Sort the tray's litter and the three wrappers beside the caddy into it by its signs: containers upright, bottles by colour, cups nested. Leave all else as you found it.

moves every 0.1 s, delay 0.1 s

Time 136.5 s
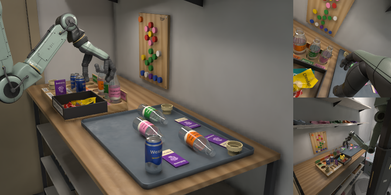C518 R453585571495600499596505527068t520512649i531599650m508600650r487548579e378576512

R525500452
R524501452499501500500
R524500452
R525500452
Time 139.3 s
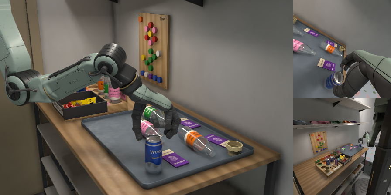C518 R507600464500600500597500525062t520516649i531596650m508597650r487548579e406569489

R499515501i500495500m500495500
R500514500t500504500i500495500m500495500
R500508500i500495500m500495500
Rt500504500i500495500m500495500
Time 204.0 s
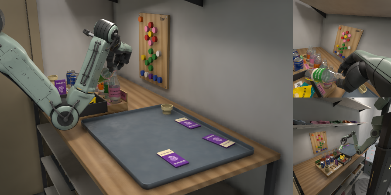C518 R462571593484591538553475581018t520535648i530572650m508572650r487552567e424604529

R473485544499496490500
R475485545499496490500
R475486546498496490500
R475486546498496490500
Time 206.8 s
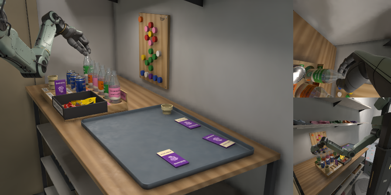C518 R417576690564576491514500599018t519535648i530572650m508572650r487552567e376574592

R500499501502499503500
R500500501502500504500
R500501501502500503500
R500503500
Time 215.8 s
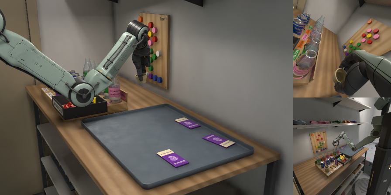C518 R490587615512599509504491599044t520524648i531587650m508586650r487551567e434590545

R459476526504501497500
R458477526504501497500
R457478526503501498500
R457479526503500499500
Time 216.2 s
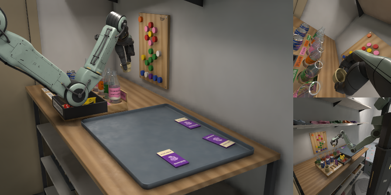C518 R469575628517597515506484599044t520524648i531587650m508586650r487551567e426592553

R456481525502500499500
R454484524501500500500
R452489522500499501500
R451495521499499502500
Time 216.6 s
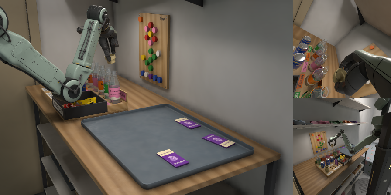C518 R448569638517597516505483598044t520524648i531587650m508586650r487551567e417591563

R450501521498499503500
R450505521498499504500
R451509520497499504500
R452512519497498503500
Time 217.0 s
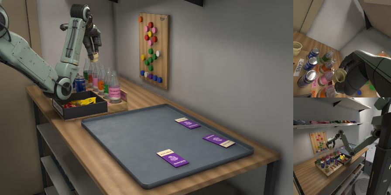C518 R426572647512599512505488599044t520524648i531587650m508586650r487551567e405592570

R452514519497498503500
R452515519497499504500
R452515518497499504500
R452516518496498504500
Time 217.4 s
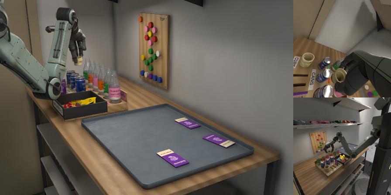C518 R407578654507599507504492600044t520524648i531587650m508586650r487551567e393593573

R452517518496498504500
R453518518497499503500
R454521518498499503500
R457522517498498503500
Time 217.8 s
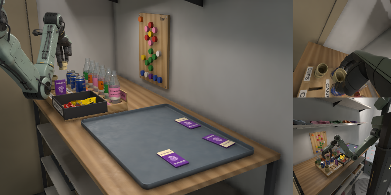C518 R383588663502600501501499600044t520524648i531587650m508586650r487551567e381594575

R466520513499499502500
R478517509499500501500
R489510504
hold
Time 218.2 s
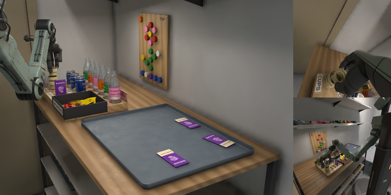C518 R374594666501600499501501600044t520524648i531587650m508586650r487551567e376595574

hold
hold
R500502501501500500500
R500505501502500500500
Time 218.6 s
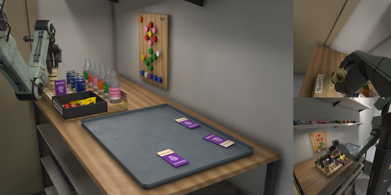C518 R374594667501600500501500600044t520524648i531587650m508586650r487551567e376595574

R500509501
R501510500
R500506500
R500502500
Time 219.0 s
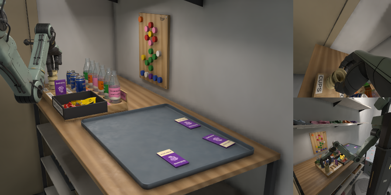C518 R374598667501600501501499600044t520524648i531587650m508586650r487551567e376597571

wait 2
Rt500505499i499497499m500498499
R500499500t501500500i500499500m500499500
R500498500t500499500i500501500m500501500
Ri500501500
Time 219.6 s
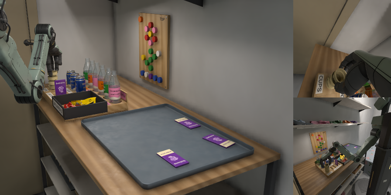C518 R374597667501600501501499600046t520522649i531587650m508586650r487551567e376597572

Rt499500500i500501500m500502500
Rt500499500i500502500
Rt500495500i500506500m500506500r500500501
Rt500491500i500509500m500510500r500498506
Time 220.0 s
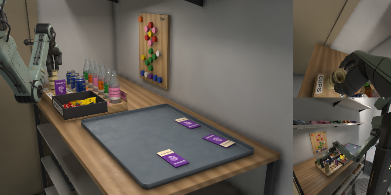C518 R374597667501600501501499600049t520521649i531589650m508588650r487551567e376597572

Rt500493500
R500497499t500497500r500499506
R500489499r500499507
R503480496501500500500r500499506
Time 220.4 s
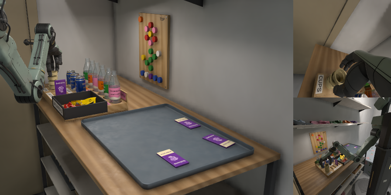C518 R374596667501600501501499600065t519514649i531598650m508598650r487549574e376596573

R510473488503501500500
R519473478505503499500r500500502
R527482468506504499500
R532492462506504499500
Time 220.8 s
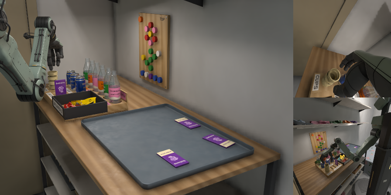C518 R382585658502600509505491600065t519514649i531598650m508598650r487548579e379598570

R533498461506505498500
R533500460506505498500
R532501460507505498500
R530502464506505498500
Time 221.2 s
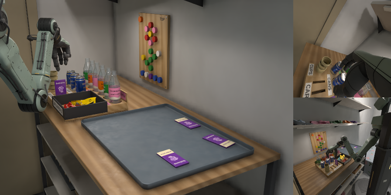C518 R395584643505598518511481598065t519514649i531598650m508598650r487548580e385607556

R523502472504504498500
R515502481503503498500
R506501491501502499500
R501500498
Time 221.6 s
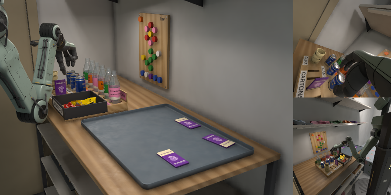C518 R404584632508596525516474595065t519514649i531598650m508598650r487548580e386611548

hold
hold
Ri499501500m500499500
Rt500495501i498506501m499489496
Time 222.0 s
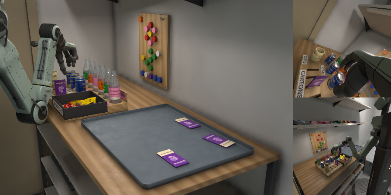C518 R404584632509597524516475595065t519514649i531598650m508597650r487548580e386611548

Rt500486501i494515501m499472482
Rt500479500i491522499m499461460
Rt500479498i493519497m501467447
Rt500486498i494512497m501483464
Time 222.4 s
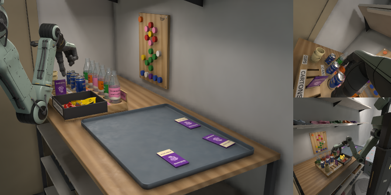C518 R404584632509597524516475595076t519494649i523620650m507557611r487548580e386611548

hold
Rm500499493
hold
Rm500500496
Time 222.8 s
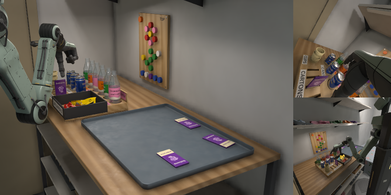C518 R404584632509597524516475595082t519487648i520625648m508552591r487548580e386611548

R502500499t500501501i500492502
R511499492500501500500t500505501i500489502
R522497483500503501500t500508501i500487501
R532496475501504501500t500511501i500488500
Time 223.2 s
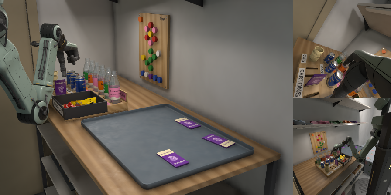C518 R409584629509597524518475595073t520491648i520614650m508552590r487548580e389611547

R538496470501505501500t500510501i500489500
R540495468501505501500t500507499i500489496
R541495468500506500500t500505499i500489491
R541495468500506500500t500507499i500495494
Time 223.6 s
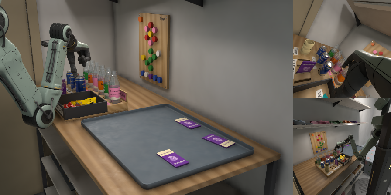C518 R427582615509596525526473593054t520502649i520598646m508552590r487548580e397612540

R540495468500506500500t500509499i500498494
R541496468500506500500t500510495
R541497468500506500500t500508493i500499499
R541498468499506500500t500504501i500496499m500500498r500500499
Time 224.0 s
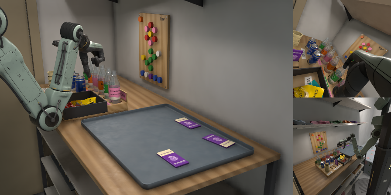C518 R445580601511596525534472590041t520514645i520596640m508552590r487548580e406611534

R540500468499506500500t500496503i500500499m500500499r500500501
R540504468498507501500t500500498i500501499r500500501
R540507468497507502500t500503494i500501500m500500501r500500501
R540509469497506502500t499507496i500496500m500500499r500500498
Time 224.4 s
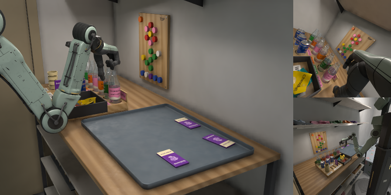C518 R463581586511597522543475587040t520515644i520595640m508552589r487548580e414610527

R540511469496505502500t499502496i500500501m500500501r500500499
R539512469496505502500t500499497i500501500
R539513469496506502500r500500501
R540513469496506502500t500499499
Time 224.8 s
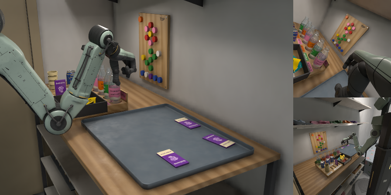C518 R481587572509598516551482584038t520516639i520595640m508552590r487548579e420608521

R540513470496505502500t500500499
R539514470496505502500
R539514469496506503500
R540514469496506502500
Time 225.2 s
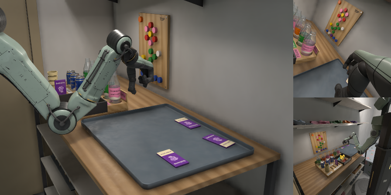C518 R499593558505599510558489581038t520517638i520595640m508552590r487548580e427604515

R540514470496505502500
R540514470497505502500
R540514470497506502500
R539514470496506502500
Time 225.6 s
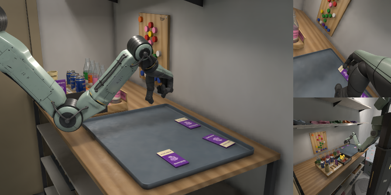C518 R519600542500600504565497576038t520517638i520595640m508552590r487548580e435599510

R539514470496505501500
R540515470496505501500
R540516470496505501500
R539516470497505501500
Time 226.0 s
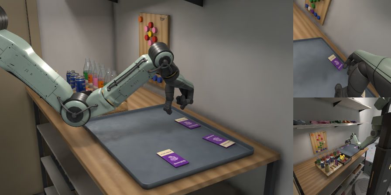C518 R534606530497600500570502571038t520517638i520595640m508552590r487548580e444592506

R538517471497505501500
R538519472497504501500
R535521474497504500500
R527520479497503499500
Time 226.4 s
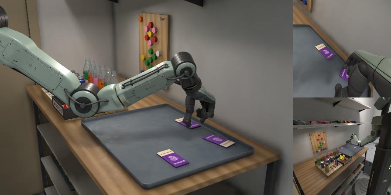C518 R552616516493600496575508566038t520517638i520595640m508552590r487548580e453581501

R518516487
R509509494499501499500
hold
R500500501
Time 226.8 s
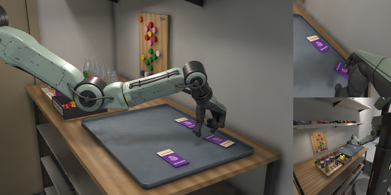C518 R555620513493600495575508565038t520517638i520595640m508552590r487548580e455578499

hold
R500501501
R501506502500499499500
R501512502499498499500
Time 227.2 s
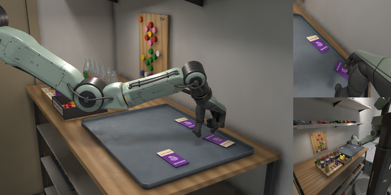C518 R555621514494600495575508566038t520517638i520595640m508552590r487548580e455578500

R501513502
R500511501
R500508500
R500505500
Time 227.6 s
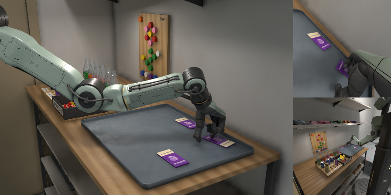C518 R556625514495600494574508566038t520517638i520595639m508552590r487548580e455579500

hold
R499504499i500501501
R495504497i500502501
R490503494
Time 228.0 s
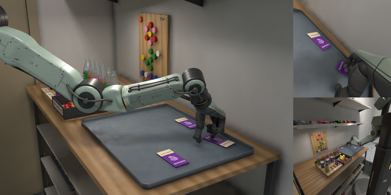C518 R555625514496600494574507566039t520517638i520596640m508552590r487548580e454580500

R488504493i500500501
R489504494
R492504496i500498501
R496503499i500497501
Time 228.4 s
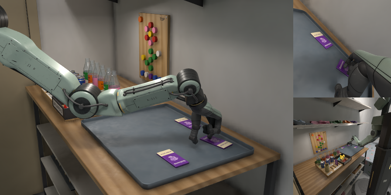C518 R551625511496600494575507566040t520517638i519598640m508552590r487548580e451584499

R499495501500500501500
R501487504500500500500i500497500
R507485514500500498500i500499499
R511490524500500495500i500500499
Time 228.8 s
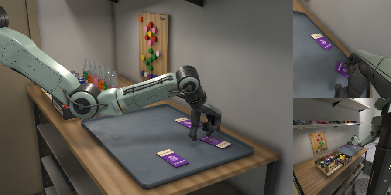C518 R552621514497600495575505566038t520517638i520595640m508552590r487548580e451583500

R511496526501500495500
R510499521501500495500i500501500
R506500512
hold
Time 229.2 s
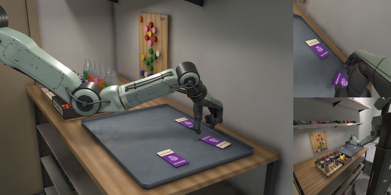C518 R557620523504600496575500566038t520517638i520595640m508552590r487548580e452583504

hold
hold
R500504499
R500509498
R499512498
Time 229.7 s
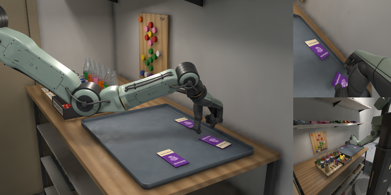C518 R557622523504600496575500566038t520517638i520596640m508552590r487548580e451584504

R500512499
R500511500
R500510500
R500508500
